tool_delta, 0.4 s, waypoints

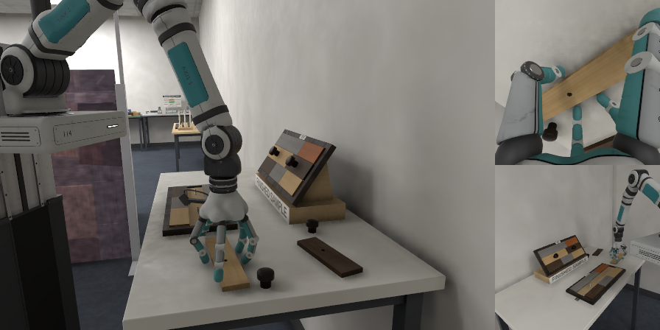R -55 346 681, 0 100 0, 96 0 26, 73, tips 0 -44 147, 111 -36 131, 26 36 147, -26 36 146, -113 -37 129. Base. Camera 364, 0 21 98, 100 2 0

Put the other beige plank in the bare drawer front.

R500500504500500500493t500505500i501500499m497496500r503497500l500500500 B500500500
